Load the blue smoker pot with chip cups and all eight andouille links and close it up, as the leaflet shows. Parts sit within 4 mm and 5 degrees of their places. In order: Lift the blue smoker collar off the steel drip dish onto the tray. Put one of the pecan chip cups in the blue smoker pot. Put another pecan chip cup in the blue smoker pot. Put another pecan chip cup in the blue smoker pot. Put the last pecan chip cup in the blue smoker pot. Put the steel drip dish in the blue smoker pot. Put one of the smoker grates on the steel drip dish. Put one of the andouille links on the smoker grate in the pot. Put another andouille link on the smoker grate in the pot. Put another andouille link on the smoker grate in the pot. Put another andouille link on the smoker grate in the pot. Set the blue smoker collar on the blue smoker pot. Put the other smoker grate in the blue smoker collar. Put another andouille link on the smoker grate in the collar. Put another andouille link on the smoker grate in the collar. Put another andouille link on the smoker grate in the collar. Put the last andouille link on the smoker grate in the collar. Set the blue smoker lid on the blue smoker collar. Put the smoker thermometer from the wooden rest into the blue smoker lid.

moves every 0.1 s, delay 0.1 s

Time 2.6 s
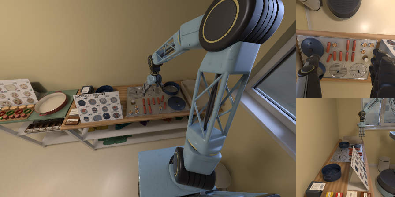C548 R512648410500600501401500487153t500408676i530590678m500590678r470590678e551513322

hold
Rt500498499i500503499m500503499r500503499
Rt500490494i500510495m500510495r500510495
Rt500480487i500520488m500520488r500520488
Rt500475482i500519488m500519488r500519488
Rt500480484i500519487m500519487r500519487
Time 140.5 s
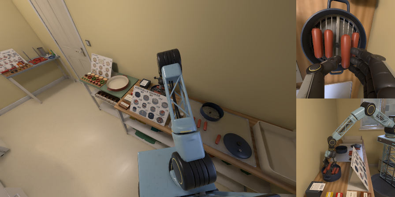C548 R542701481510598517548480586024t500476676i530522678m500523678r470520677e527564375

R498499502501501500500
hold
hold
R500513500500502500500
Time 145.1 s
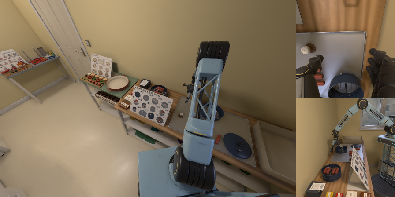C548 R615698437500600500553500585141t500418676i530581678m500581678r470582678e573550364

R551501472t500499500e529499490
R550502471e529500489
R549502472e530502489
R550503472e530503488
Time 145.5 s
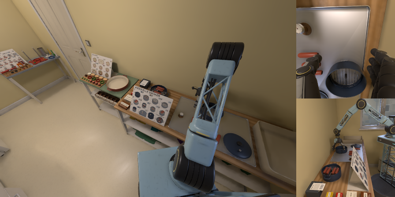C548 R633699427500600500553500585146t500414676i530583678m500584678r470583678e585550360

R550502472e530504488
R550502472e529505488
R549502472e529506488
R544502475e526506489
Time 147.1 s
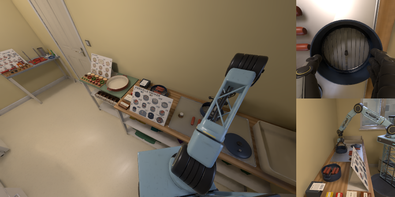C548 R672713405500600500553500585146t500415676i530583678m500584678r470583678e610560354

R500508501
hold
hold
hold
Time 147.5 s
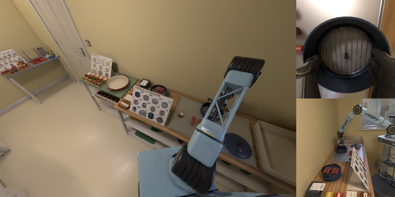C548 R672718405500600500553500585146t500415676i530583678m500584678r470583678e612564355

R500501499t500496500i500504500m500503500r500504500
Rt500493500i500507500m500507500r500507500
R500502500t500491498i500510498m500509498r500509498
Rt500494498i500508497m500508497r500508497
Rt500490496i500507497r500510496
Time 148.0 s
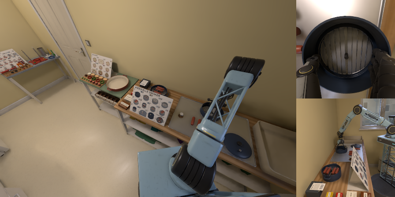C548 R672718405500600500553500585153t500411677i530589678m500592677r470588679e612564355

R500500500t500488495i500508496r500511495
R499499500t500487493i500509495r500512494
R500498500t500485492i500510495r500514494
R500496500t500484491i500512495r500515493
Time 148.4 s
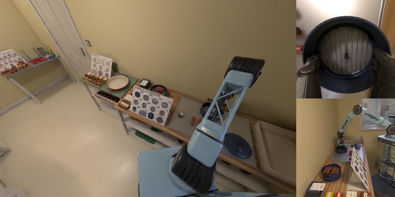C548 R671718405500600500553500585153t500411677i530590678m500595675r470588678e612564355

R500492500t500482491i500512495m500501500r500517493
R500482500i500513494r500518492
R499472501i500514493r500519491
R495465503t500482491i500515493r500520490
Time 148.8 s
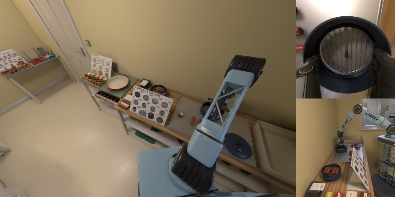C548 R671716405500600500553500585153t500411677i530590678m500595675r470589679e611562355

R487463507i500516492r500521489
R473467514i500516492r500522488
R460473521i500517492r500523488
R450481526i500517491r500523487
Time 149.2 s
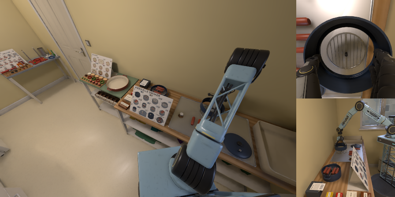C548 R664701409500600500554500584153t500413677i530592677m500596675r470590678e604553352

R447487527i500517491r500524487
R447491527i500517491r500524486
R447493528i500517491
R446493528r500524486
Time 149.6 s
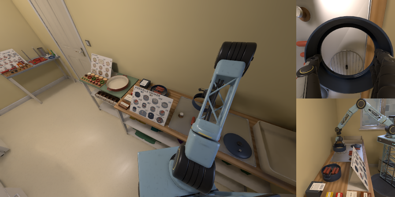C548 R643697420500600500554500584153t500415678i530594676m500596675r470592677e591548356

R446494528499500501500t500478489i500517491r500524486
R446493528t500477489r500525486
R447494528i500517491r500525486
R446494528t500476488i500516490r500525485
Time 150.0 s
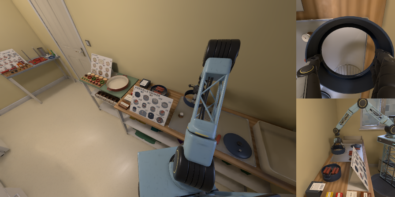C548 R621695432499600499554501584153t500416678i530595676m500596675r470593676e578547360

R446494527t500475488
R446494528r500525485
R447493528t500474488r500526485
R446493528t500474487r500526484
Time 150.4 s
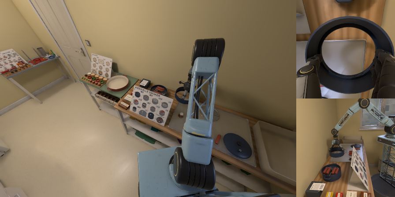C548 R599693443499600499554501584153t500416678i530595675m500596675r470593676e565547364

R446493528t500473487r500526484
R446494528t500472486i500516492r500526484
R447494528
R446494528t500471485r500527484
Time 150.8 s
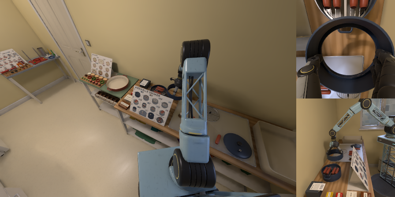C548 R577691454499600499554501584153t500416678i530595675m500596675r470594676e553550367

R446493528
R446493528500499500500t500470485
R447494527t500470484r500528483
R447494528t500469484
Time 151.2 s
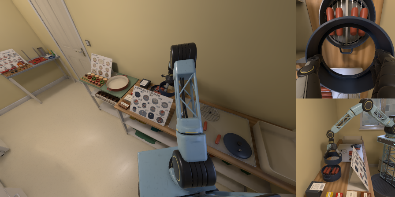C548 R558689464499600498554502584153t500416678i530595675m500596675r470594676e542555371

R449494527t500469483
R456494523t500468483r500529482
R466496517
R481496510t500468483i500517491r500530482
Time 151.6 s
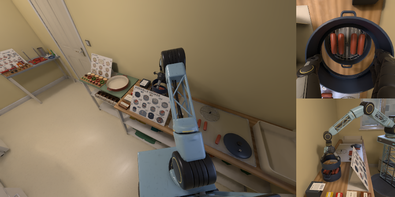C548 R536687476500600498553502584153t500416678i530595676m500596675r470593676e532562375

hold
Rt500467482r500531481
Ri500518490
Rr500532480
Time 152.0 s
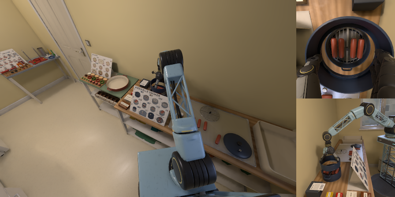C548 R532687477499600498553502585153t500416678i530595676m500596675r470593677e530565376

Rt500466481r500532479
hold
Rr500534476
Rt500465481r500532478
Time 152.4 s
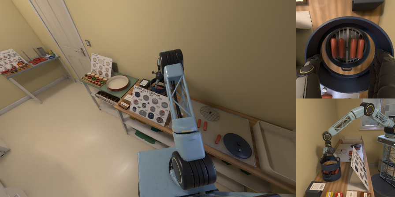C548 R533687477499600499553502585153t500415678i530595676m500596675r470592679e530564376

Rt500465480r500531478
Ri500519489r500531477
Rt500465480r500530478
Rt500465480r500533475
Rr500529478
Ri500522488r500530479
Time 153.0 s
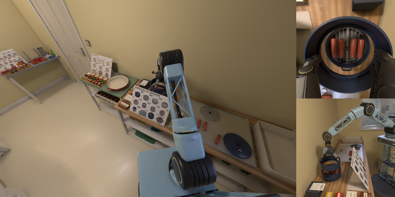C548 R533687477499600499553502585153t500414677i530593676m500596675r470591677e530564376

hold
R500499500i500523487r500532481
R500508499501500499500t500467481i500523487
R501520499504500498500r500533482
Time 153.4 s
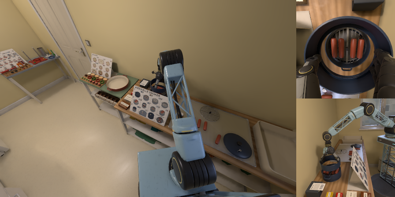C548 R533687478499600499553502585153t500414677i530593677m500596675r470591674e530564376

R500525498504500498500t500467482i500524486
R500520499
R500513499501500499500i500524486r500532482
R500509499i500524486r500533481
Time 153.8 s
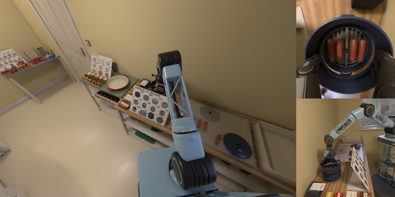C548 R533696477501600502553497585153t500415677i530594676m500596675r470592675e529567377

R498505497t500465481i500524486r500533480
R497501495t500465480r500533479
R497500496499500501500r500533479
R499501498497500502500t500463479i500523486
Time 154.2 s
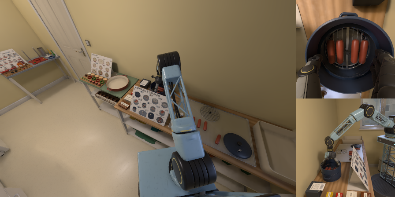C548 R532700476502600503553497585153t500416679i530595676m500596675r470593676e528568377

R501504501496500502500i500522486r500532479
R502506502496500502500
R502504501t500461477r500532478
Rr500533478
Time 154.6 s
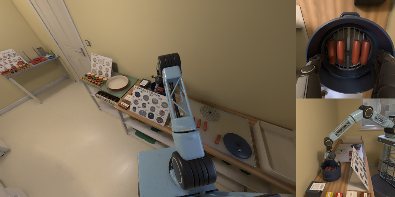C548 R532701477499600498553502585153t500417679i530596675m500596675r470595676e530571380

Rt500461477i500522487
Rt500461477
Rt500460477r500534477
Rt500460476
Rt500460476
Rr500535476
hold
Rt500460476
Rr500536475
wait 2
Rt500460476r500537474
Ri500523486
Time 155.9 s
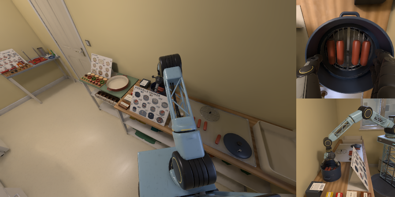C548 R533702477498600498553503585153t500416678i530595676m500596675r470593677e531572380

Rr500538473
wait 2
Rr500539473
Ri500524485r500539472
hold
Rr500540472
Rr500540472
Rr500540471
Rr500541470
hold
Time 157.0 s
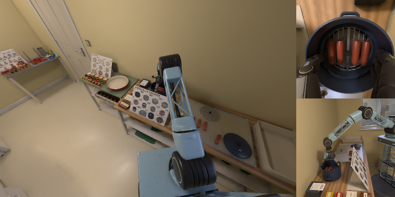C548 R533702477498600497553503585153t500416678i530595675m500596675r470593676e531572380

R500499500t500490495i500506497m500495502r500511495
Rt500500498i500498502m500492503r500498501
R501499501t500505498i500493502m500489502r500493501
R501500502t500507498i500490502m500490501r500491501
R501499502t500507499i500490501m500491500r500490501
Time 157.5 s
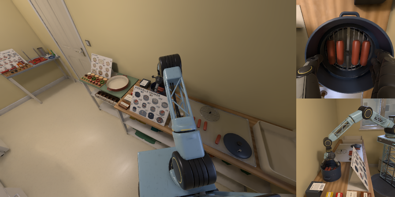C548 R533701477499600498553503585147t500418677i530593676m500588678r470591677e531572380

Rt500505500i500492501m500491500r500491501
R501491500t500504500i500492500m500490500r500490500
R500480500t500503500i500490500m500489500r500489500
R502469500t500504500i500489500m500489500r500489500
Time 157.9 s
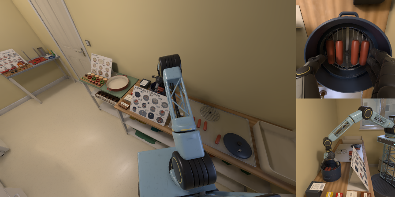C548 R533701478499600498553503585127t500425676i530580678m500575678r470578678e531572380

R504464498t500505500i500489500m500489500r500490500
R513467493t500505500i500489500m500489500r500489500
R525474487t500506500i500489500m500489500r500489500
R538484481t500507500i500489500m500489500r500489500
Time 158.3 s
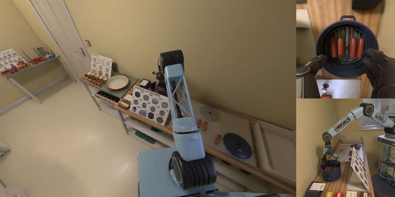C548 R535687477499600498553502585108t500430676i530566678m500562678r470564678e532564376

R546493476t500508500i500489500m500489500r500489500
R550500473t500509500i500489500m500488500r500488500
R551503473t500509499i500489500m500488500r500488500e521483490
R551506473500500500500t500510499i500488500m500488500r500488500
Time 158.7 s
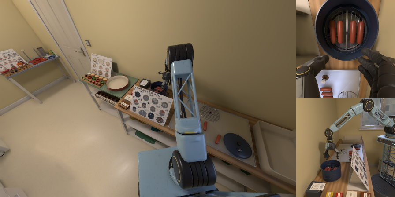C548 R552684468499600498553502585087t500438676i530553678m500548678r470551678e540555371

R551507473t500510500i500488500m500488500r500488500
R551508473t500510500i500488500m500488500r500488500
R551508474t500510500i500488500m500488500r500488500
R550510473t500511500i500488500m500490500r500488500
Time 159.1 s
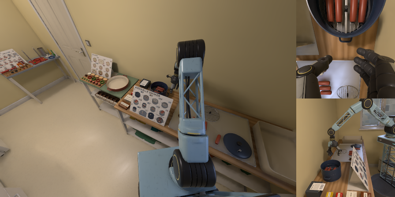C548 R573687457499600499553502585062t500449676i530539678m500534678r470536678e550550368

R550511474t500512500i500488500m500495500r500495500
R551511473t500512500i500495500m500496500r500495500
R551511473t500512500i500495500m500498500r500497500
R550511473t500512500r500497500
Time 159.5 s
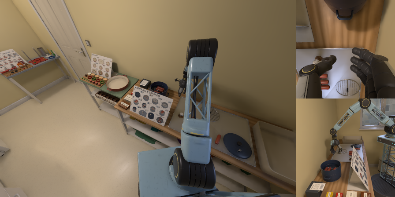C548 R594691446499600498553502585041t500461676i530526678m500525678r470527678e561548365

R550511474501500499500t500504499m500497499r500497499
R550511474t500512496i500492498m500492498r500492498
R551511473t500502500i500499500m500501500r500499500
R551511473t500500501m500502500
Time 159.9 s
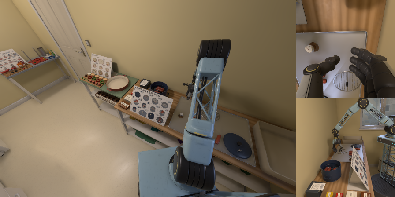C548 R614696436499600499553501585027t500472675i530522678m500521677r470522677e573548363

R551512474t500506499i500498500m500499500r500498500
R550511474t500499501i500502501m500502501r500502501
R550511473t500501500i500501500m500501500r500501500
R550511473t500498502i500503501m500503501r500503501
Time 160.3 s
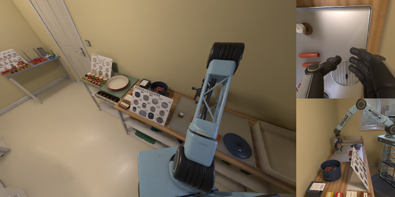C548 R635700425500600499553501585022t500476675i530521678m500521677r470521677e586550360

R550512473t500499501
R550511474501500500500i500501500m500501500
R549511474
R545510476
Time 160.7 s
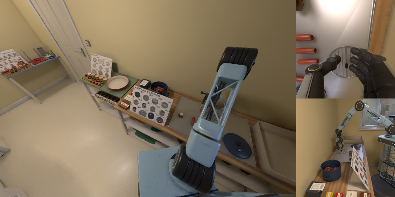C548 R656705414499600499553501585027t500474676i530523678m500524678r470523678e599554356

R537508481
R524505487
R511503494
hold
